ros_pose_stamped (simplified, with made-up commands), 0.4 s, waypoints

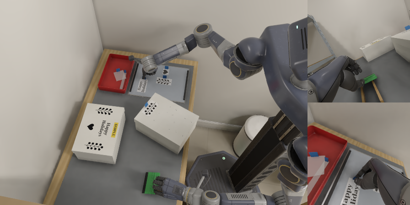R 437 -560 34, 26 4 -96, -49 -85 -17, 0, tips 15 41 125, 16 52 126, 6 44 71, -10 40 63, -21 39 56. L 484 75 82, 40 -45 -80, -77 32 -56, 20, tips 15 -29 125, 21 -64 125, 4 -64 125, -12 -65 122, -27 -67 110. Base. Camera 587 379 1209, -12 -53 -84, -98 21 1
right_pose: {position: {x: 0.4372, y: -0.5602, z: 0.0342}, orientation: {x: -0.955, y: 0.265, z: -0.123, w: 0.056}}
right_gripper: {position: 0.0000}
right_thumb: {thumb_x: 0.0148, thumb_y: 0.0408, thumb_z: 0.1245}
right_index: {index_x: 0.0165, index_y: 0.0519, index_z: 0.1257}
right_middle: {middle_x: 0.0065, middle_y: 0.0439, middle_z: 0.0710}
right_ring: {ring_x: -0.0099, ring_y: 0.0399, ring_z: 0.0625}
right_little: {little_x: -0.0210, little_y: 0.0393, little_z: 0.0565}
left_pose: {position: {x: 0.4836, y: 0.0750, z: 0.0820}, orientation: {x: -0.494, y: 0.809, z: -0.313, w: 0.053}}
left_gripper: {position: 0.0200}
left_thumb: {thumb_x: 0.0152, thumb_y: -0.0291, thumb_z: 0.1247}
left_index: {index_x: 0.0209, index_y: -0.0641, index_z: 0.1252}
left_middle: {middle_x: 0.0045, middle_y: -0.0641, middle_z: 0.1251}
left_ring: {ring_x: -0.0123, ring_y: -0.0648, ring_z: 0.1219}
left_little: {little_x: -0.0270, little_y: -0.0667, little_z: 0.1095}
base: {forward: 0.0000, left: 0.0000, turn_left: 0.000}

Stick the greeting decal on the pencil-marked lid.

right_pose: {position: {x: 0.4375, y: -0.5598, z: 0.0482}, orientation: {x: -0.955, y: 0.265, z: -0.123, w: 0.056}}
right_thumb: {thumb_x: 0.0152, thumb_y: 0.0487, thumb_z: 0.1221}
right_index: {index_x: 0.0176, index_y: 0.0440, index_z: 0.1230}
right_middle: {middle_x: 0.0065, middle_y: 0.0440, middle_z: 0.0665}
right_ring: {ring_x: -0.0099, ring_y: 0.0403, ring_z: 0.0588}
right_little: {little_x: -0.0211, little_y: 0.0398, little_z: 0.0535}
left_gripper: {position: 0.0195}
left_thumb: {thumb_x: 0.0155, thumb_y: -0.0295, thumb_z: 0.1238}
left_index: {index_x: 0.0209, index_y: -0.0642, index_z: 0.1252}
left_middle: {middle_x: 0.0044, middle_y: -0.0645, middle_z: 0.1250}
left_ring: {ring_x: -0.0124, ring_y: -0.0647, ring_z: 0.1219}
left_little: {little_x: -0.0271, little_y: -0.0665, little_z: 0.1095}
base: {forward: -0.0001, left: -0.0002, turn_left: 0.000}
